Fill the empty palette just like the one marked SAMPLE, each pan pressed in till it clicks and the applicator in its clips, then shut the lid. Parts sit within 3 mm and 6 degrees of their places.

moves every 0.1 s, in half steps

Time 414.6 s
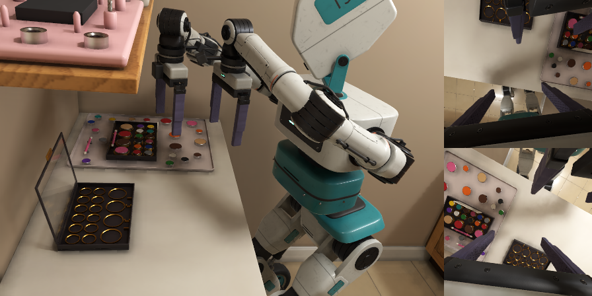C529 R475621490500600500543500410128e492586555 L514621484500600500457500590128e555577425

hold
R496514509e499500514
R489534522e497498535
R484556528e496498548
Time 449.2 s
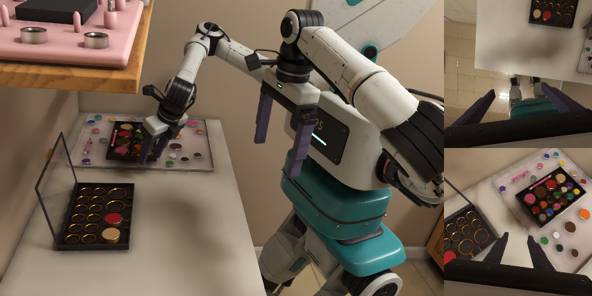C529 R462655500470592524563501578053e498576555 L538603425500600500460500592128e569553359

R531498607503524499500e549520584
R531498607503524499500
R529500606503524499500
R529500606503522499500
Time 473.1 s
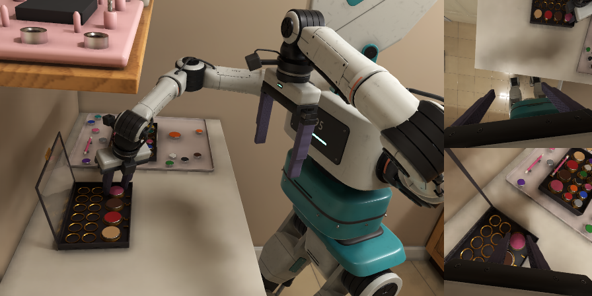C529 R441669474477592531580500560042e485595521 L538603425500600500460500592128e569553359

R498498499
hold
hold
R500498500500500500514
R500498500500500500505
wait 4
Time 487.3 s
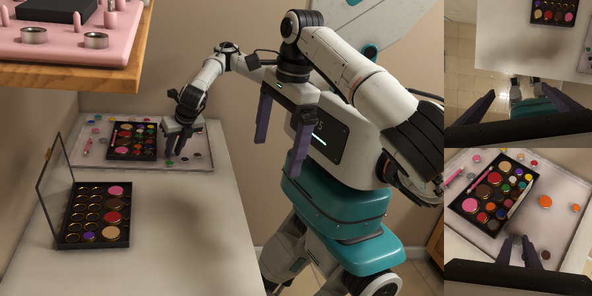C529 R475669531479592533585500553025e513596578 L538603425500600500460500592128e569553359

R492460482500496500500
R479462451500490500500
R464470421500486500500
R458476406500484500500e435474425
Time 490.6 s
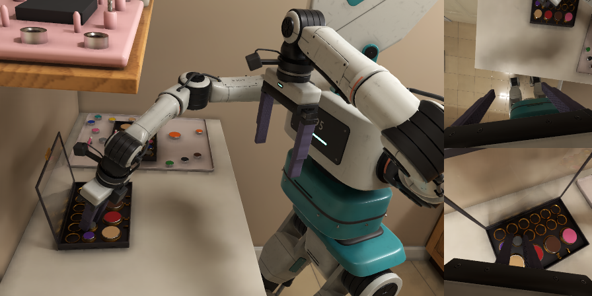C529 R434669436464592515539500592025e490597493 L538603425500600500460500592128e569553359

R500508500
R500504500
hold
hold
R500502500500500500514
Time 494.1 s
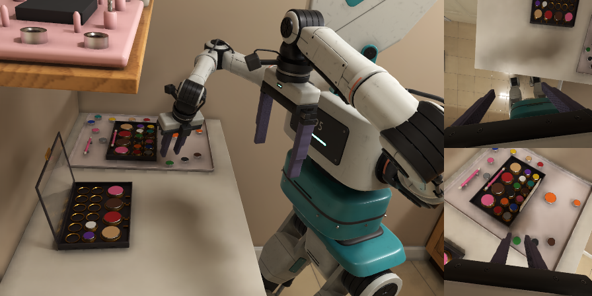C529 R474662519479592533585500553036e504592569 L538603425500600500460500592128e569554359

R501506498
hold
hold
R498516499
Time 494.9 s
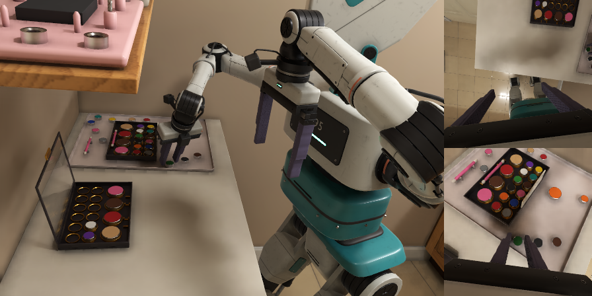C529 R474669518479592533585500553036e503595568 L538603425500600500460500592128e569554359

hold
hold
R500500500500500500464
hold
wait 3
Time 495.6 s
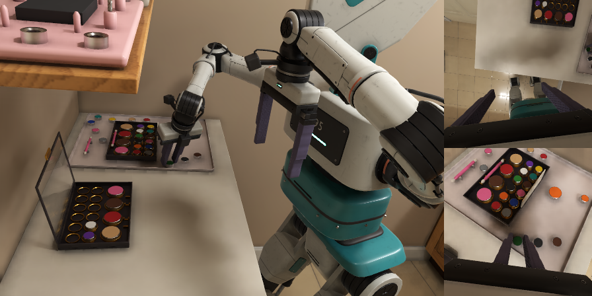C529 R474669518479592533585500553025e503595568 L538603425500600500460500592128e569554359

hold
R500498500
R500482500
R498464495
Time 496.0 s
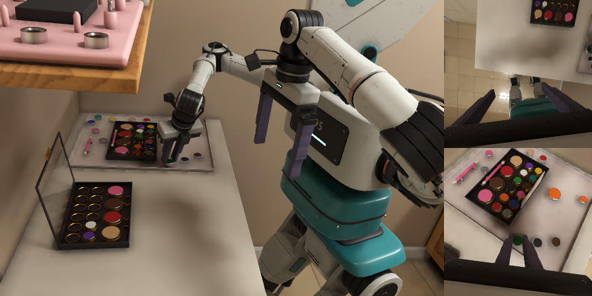C529 R474667518479592533585500553025e503594569 L538603425500600500460500592128e569554359

R485458473500494500500
R466462444500486500500e467476453
R456472422500482500500
R451480412500480500500
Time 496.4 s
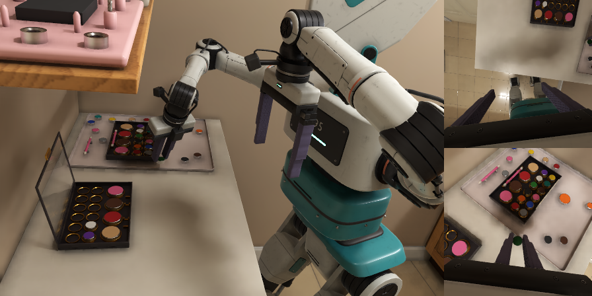C529 R466659505476592531579500562024e498590560 L538603425500600500460500592128e569554359

R450486409500478500500
R448490408499476502500
R447492406499476502500
R447494406497478501500
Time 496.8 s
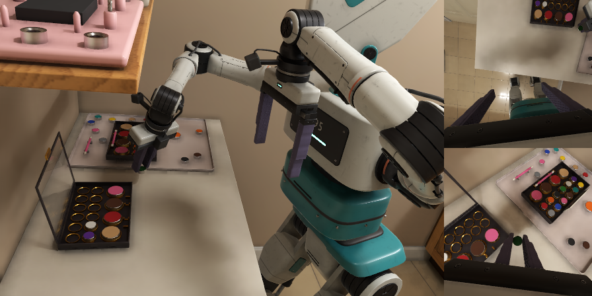C529 R455657485472592527567499574024e489589542 L538603425500600500460500592128e569554359

R448496408497478501500
R448498408499476502500
R447500406499476502500e489498418
R447504406497478503500e494498418
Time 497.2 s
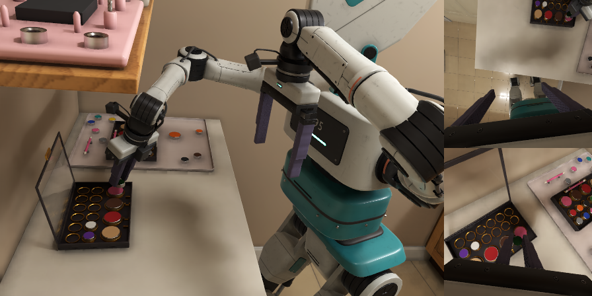C529 R444657465468592522554499584024e486588524 L538603425500600500460500592128e569553359

R446508408497478503500
R449512411499478502500 L500500500
R457518425499480502500
R468524444499486504500
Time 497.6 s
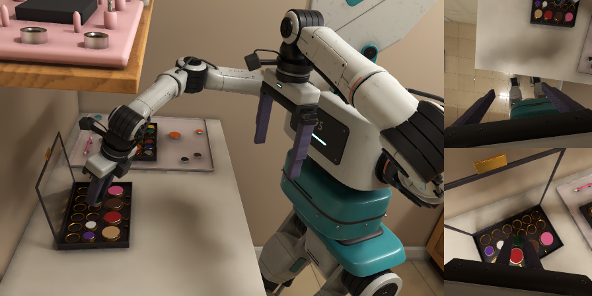C529 R434660447465592516541499591024e486591506 L538603425500600500460500592128e569553359

R481526471499492504500
R492526493
R497516501
R499506502
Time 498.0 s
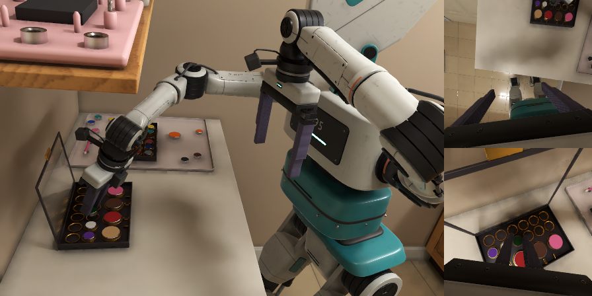C529 R432664445464592515539500592024e487594503 L538603425500600500460500592128e569553359

hold
hold
R500508500
R500516500
R502518501
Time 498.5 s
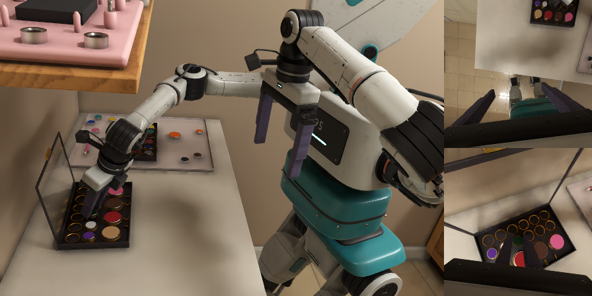C529 R432666445464592515539500592024e487594503 L538603425500600500460500592128e569553359

R500516500
R500518500
R500518500
R500514500
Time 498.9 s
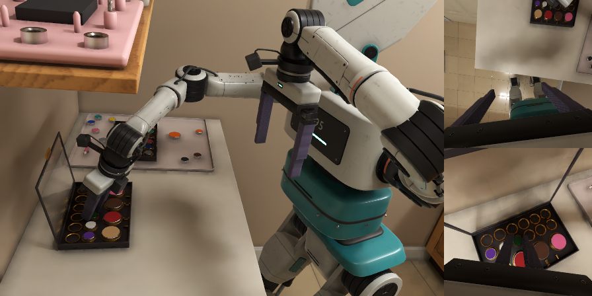C529 R432668445463592515539500592024e487596503 L538603425500600500460500592128e569553359

hold
R500508500499500497500
R500504500
hold
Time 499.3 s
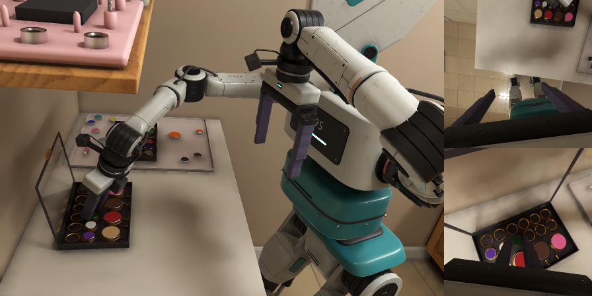C529 R432668445464592515539500592024e487596503 L538603425500600500460500592128e569553359

hold
R498502499500500500515
R498502499500500500506
hold
hold
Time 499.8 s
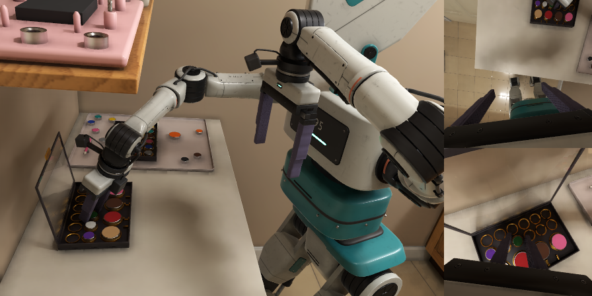C529 R432669445464592515539500592030e487596502 L538603425500600500460500592128e569553359

R500500500
hold
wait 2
R500480500500500500505
R502462507
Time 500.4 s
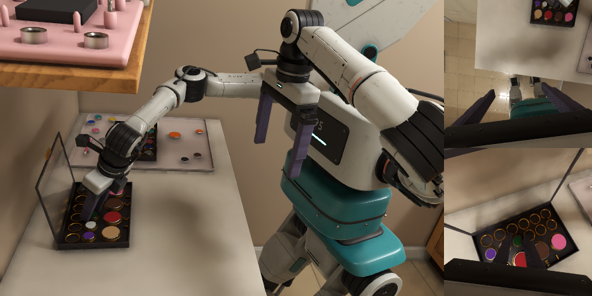C529 R432667445464592515539500592030e487595503 L538603425500600500460500592128e569553359

R503460536
R504470571500498500500
R504478594
R506484604501498498500
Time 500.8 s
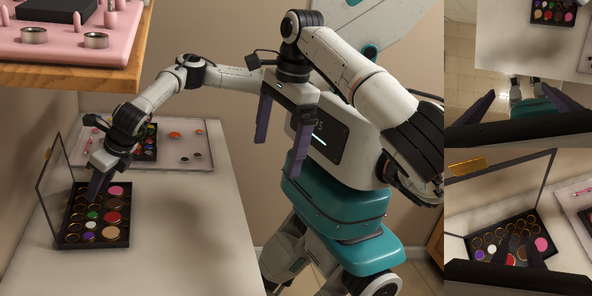C529 R433660458463592514538501592035e485591518 L538603425500600500460500592128e569553359

R507488608501498498500
R506490610501496498500
R506490610
R509492609501498498500e532490599
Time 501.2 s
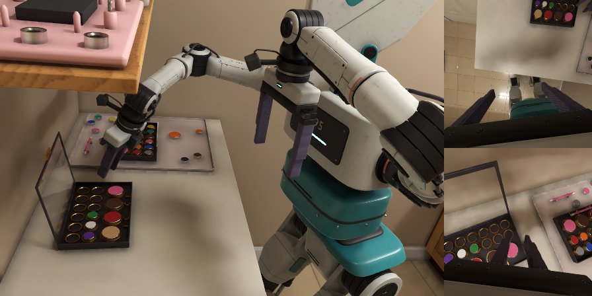C529 R435658482463592513536501593035e489590541 L538603425500600500460500592128e569553359

R507494608501498498500
R507496608
R507496608503498499500
R507496608
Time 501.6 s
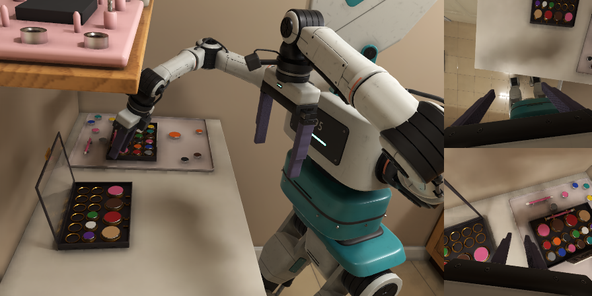C529 R436656505463592513534500594035e499590562 L538603425500600500460500592128e569554359

R507496608500498500500
R507498608500496500500
R506498610
R506498610501498498500
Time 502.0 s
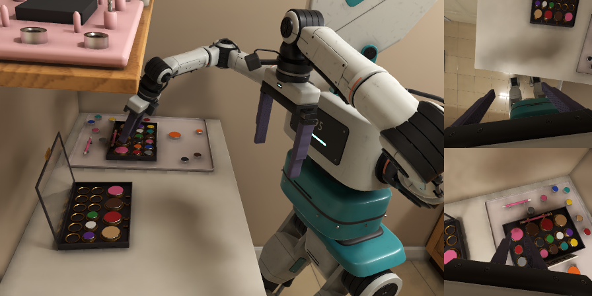C529 R438656529463592512532501595035e513593578 L538603425500600500460500592128e569554359

R507500608
R507500608500498500500
R507502608502498501500
R507504608502498501500
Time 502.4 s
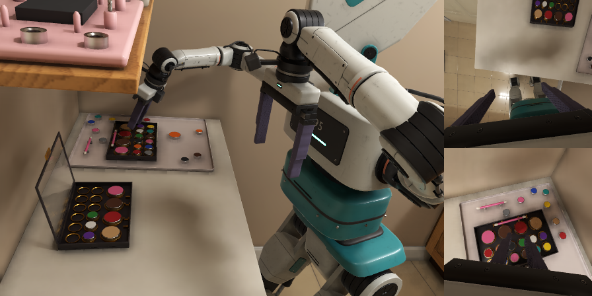C529 R440656553463592511530500595035e527597587 L538603425500600500460500592128e569554359

R507504608500498500500
R507504608500498500500
R507508608500496500500
R506510605e535512510
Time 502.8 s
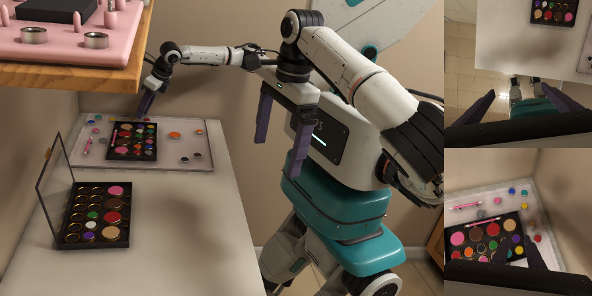C529 R441657576463592510528501596035e538599592 L538603425500600500460500592128e569554359

R505516590502498501500e523512507
R504520566e517508505
R502524538e512506503
R501524513
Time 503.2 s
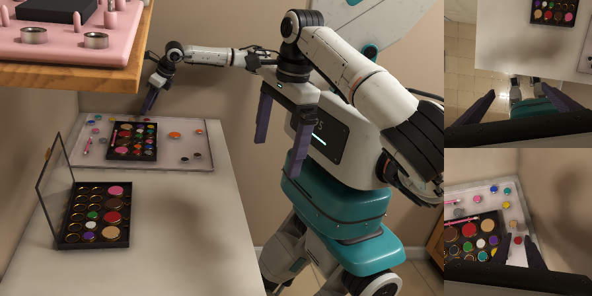C529 R442661591462592510527501596035e542601593 L538603425500600500460500592128e569553359

R500516500
hold
hold
hold
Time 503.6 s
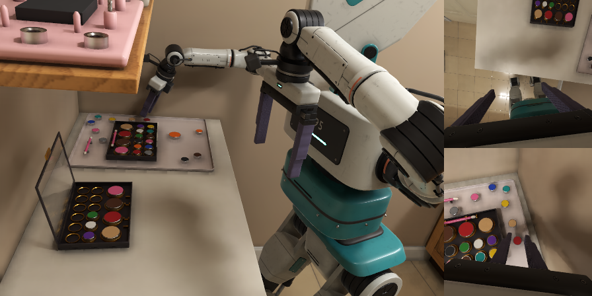C529 R442663591462592510527500596035e542601593 L538603425500600500460500592128e569553359

R499514502
R497530501
R500532500
R500524500
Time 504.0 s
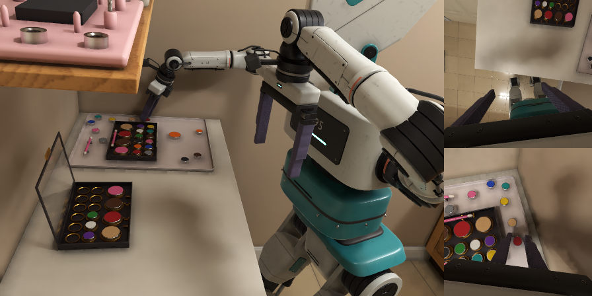C529 R442668592462592510527500596035e542600593 L538603425500600500460500592128e569553359

R500514500
R500504500
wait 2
R500500500500500500464
hold
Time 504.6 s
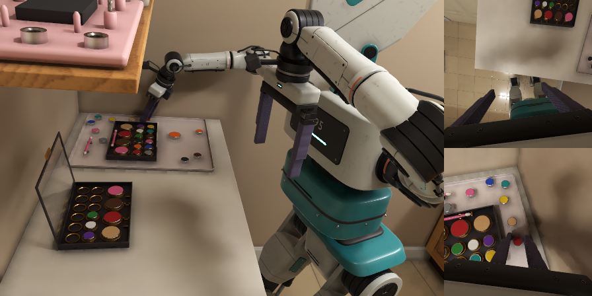C529 R442670592462592510527500596035e542600593 L538603425500600500460500592128e569553359

hold
hold
hold
hold
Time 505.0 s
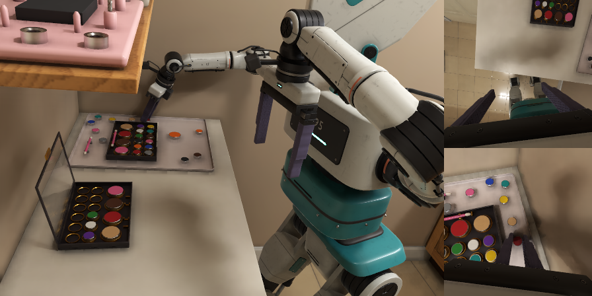C529 R442670592462592510527500596025e542600593 L538603425500600500460500592128e569553359

R500488500
R500470500
R497460481500494500500
R493464448500486500500
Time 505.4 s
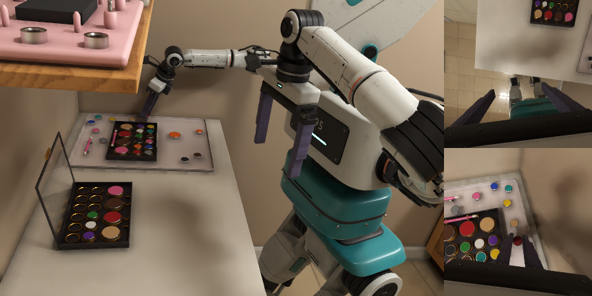C529 R442663589462592509524500597025e542600593 L538603425500600500460500592128e569553359

R489472418501478498500
R489480403501474498500
R488486394498472499500
R487488392498472499500
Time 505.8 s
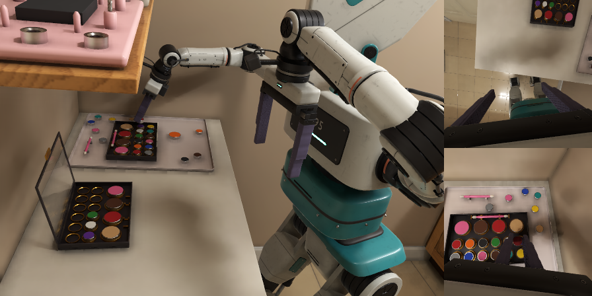C529 R439659567461592502504500600025e537599592 L538603425500600500460500592128e569553359

R487490392500470500500
R487492392500470500500
R489494392497472501500
R489494392497472501500
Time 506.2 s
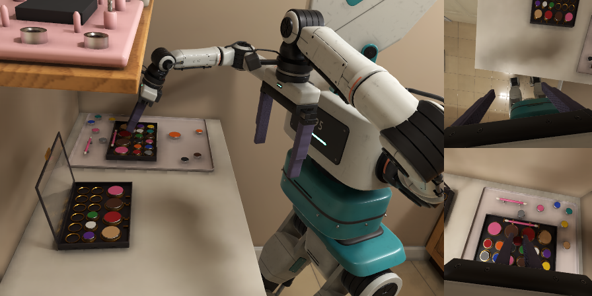C529 R436658544462592493483500598025e528596588 L538603425500600500460500592128e569553359

R488496394500470500500
R489496392500470500500
R489498392498472499500e449484460
R489498392498472499500e448480458
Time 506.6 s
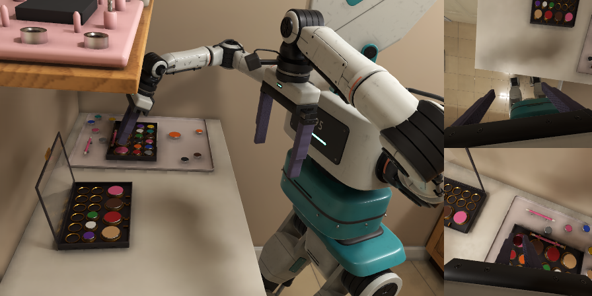C529 R433657520464592485462500592025e516594580 L538603425500600500460500592128e569553359

R486498393499470502500
R488502394500470500500
R491502393500472500500
R489504392499472502500
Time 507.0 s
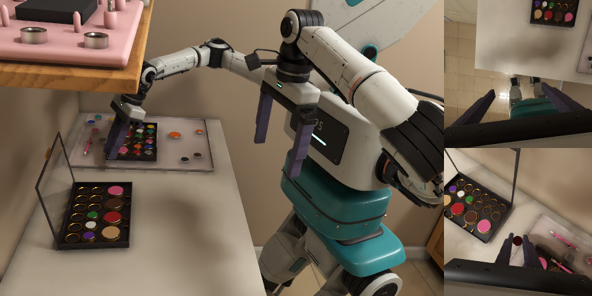C529 R431657497469592478442500582025e504591569 L538603425500600500460500592128e569553359

R489506392499470502500
R490508395498470499500e456492431
R492514406498474499500e462496433
R492518424499480502500
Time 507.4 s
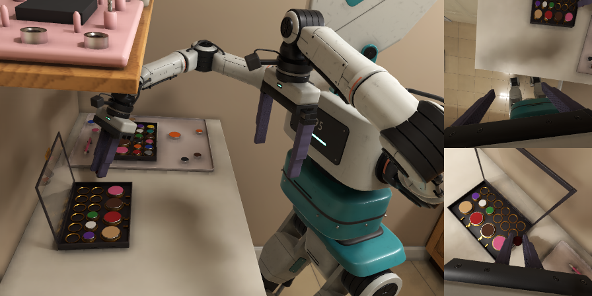C529 R429660475474592472427500568025e494590554 L538603425500600500460500592128e569553359

R496524451499488502500
R497524480499494502500
R500520496
R500510500
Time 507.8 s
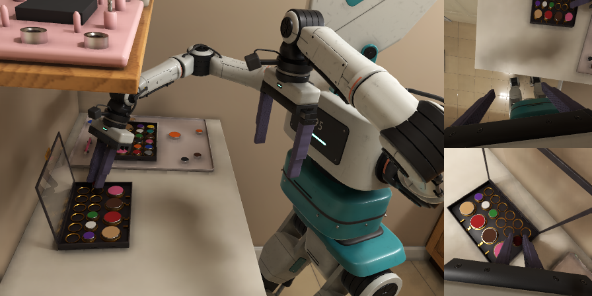C529 R428664471475592470424500565025e492592549 L538603425500600500460500592128e569553359

hold
hold
R501508503
R501516503
R500518500
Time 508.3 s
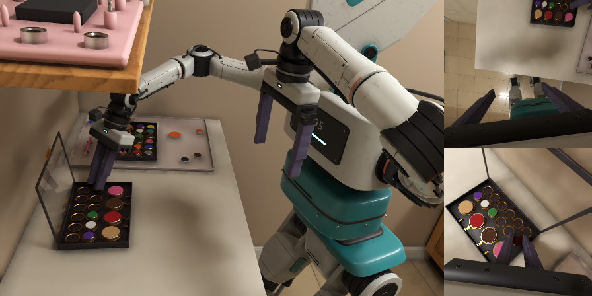C529 R428666471475592470424500565025e492593549 L538603425500600500460500592128e569553359

R500516500
R500516500
R500518500
hold
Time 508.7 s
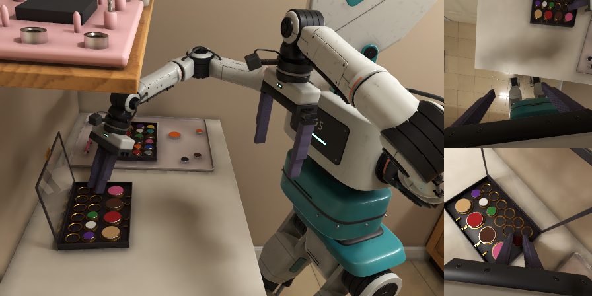C529 R428669471474592470424500565025e491594549 L538603425500600500460500592128e569553359

hold
R500508500
R500504500
R500502500
hold
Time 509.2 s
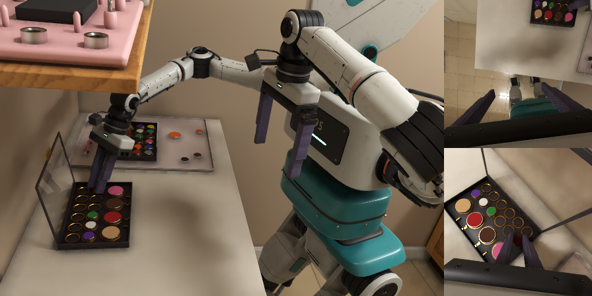C529 R428669471474592470424500565025e491594549 L538603425500600500460500592128e569553359

hold
R500502500500500500515
R500502500500500500505
hold
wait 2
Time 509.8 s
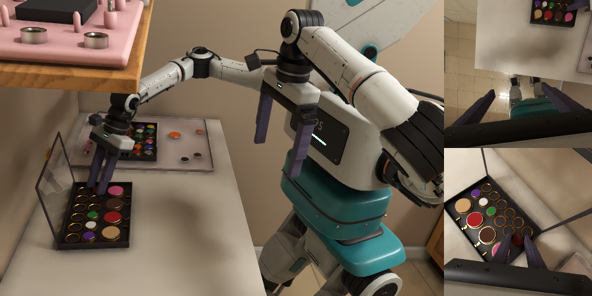C529 R428669471474592470424500565031e491594549 L538603425500600500460500592128e569553359

hold
hold
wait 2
R500482500
R502462505
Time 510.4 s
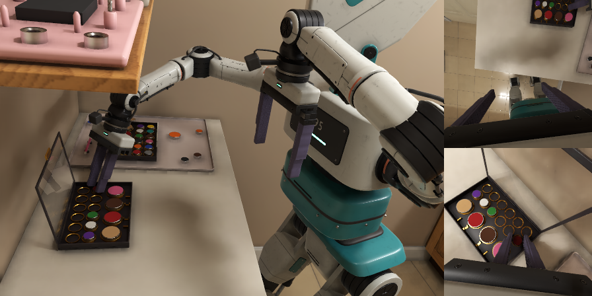C529 R428666471475592470424500565030e492594549 L538603425500600500460500592128e569553359

R517450528
R534454556
R546464579
R555474589501502498500
